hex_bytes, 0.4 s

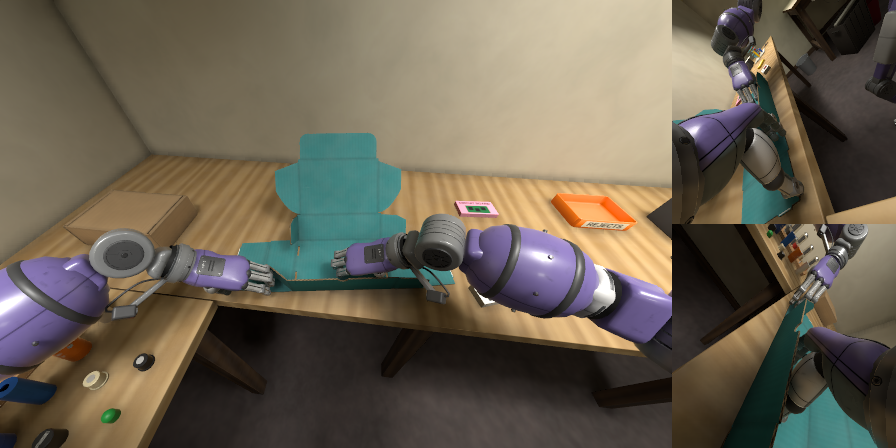R 55 457 284, -3 93 37, -100 -3 1, 75, tips 13 1 125, 21 92 125, 4 92 125, -12 93 121. L -194 451 236, 8 97 24, -100 8 -2, 75, tips 15 -2 124, 21 -92 126, 4 -92 125, -12 -92 122. Base. Head 0 46. Camera 475, 0 72 69, 100 0 0

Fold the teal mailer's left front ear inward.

8008008008008008003A880D8057F880080080080080080080080080068963E8028DEA0F7F8383800800800800800800800800800800800800800800800800800
